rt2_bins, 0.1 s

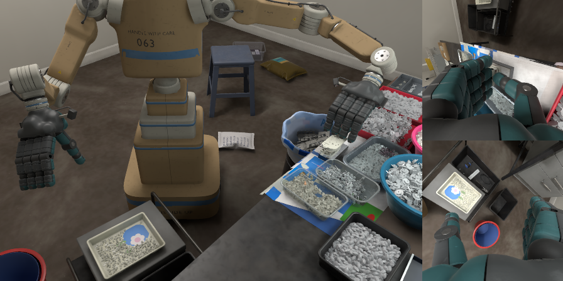R 643 -251 778, 43 22 -88, 89 -26 37, 156, tips 0 -96 181, 43 93 184, 14 93 184, -14 93 184, -43 93 184. L 495 631 791, 51 -52 -68, -49 48 -73, 0, tips 0 15 179, 43 -11 184, 14 -11 184, -14 -11 184, -43 -11 184. Camera 1357 188 1457, -78 1 -63, 1 100 0

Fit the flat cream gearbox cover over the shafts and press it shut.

0 128 128 128 128 128 128 0 128 128 128 128 128 128 128 128 128 128 128 128 128 128 128 128 127 128 128 128 128 255 128 128 128 128 128 128 128 128 128 128 128 128 128 128 128
